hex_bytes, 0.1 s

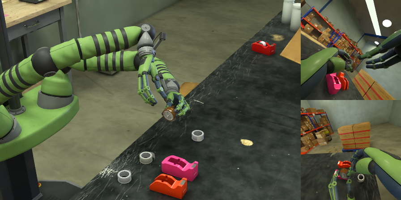R 27 754 1413, 53 75 -40, -60 0 -80, 42, tips 17 47 145, 23 104 144, 6 102 144. L 14 822 1397, -54 10 -84, -77 34 54, 39, tips 17 -62 142, 24 -116 142, 5 -115 144. Camera 986, -1 48 88, 100 3 0

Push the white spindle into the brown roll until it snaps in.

8007FF800800800800A6C8008008008008008008008008008008007FF800800800CBF800800800800800800800800800
